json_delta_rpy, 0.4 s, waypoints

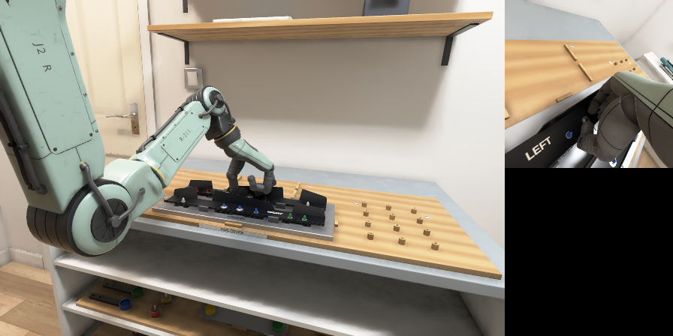R 556 31 38, -1 5 -100, 72 -69 -4, 7, tips 22 37 128, 24 75 131, 8 52 89, -13 48 79. Base. Camera -8 -375 312, 78 56 -27, 59 -81 3

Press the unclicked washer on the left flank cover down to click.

{"arm": {"position": {"x": -1.5, "y": 1.3, "z": 0.0}, "grip": 0.00, "thumb": {"thumb_x": 0.0, "thumb_y": 5.6, "thumb_z": 0.0}, "index": {"index_x": 1.2, "index_y": -6.9, "index_z": 0.1}, "middle": {"middle_x": 0.0, "middle_y": 0.1, "middle_z": 0.2}, "ring": {"ring_x": 0.0, "ring_y": 0.0, "ring_z": 0.1}}}
